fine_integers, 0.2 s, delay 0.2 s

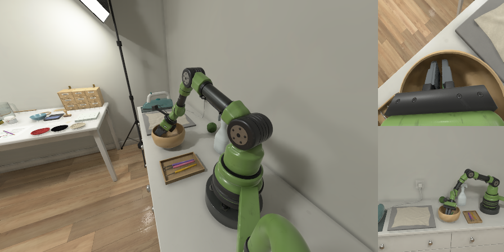R 409 -188 71, 63 14 -77, 22 -98 0, 9. Camera 35 296 433, 33 -81 -48, -92 -38 0
40898,-18759,7067,-28662,-3162,-10452,920

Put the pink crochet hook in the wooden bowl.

36701,-16859,14074,-28452,-4935,-9971,2620
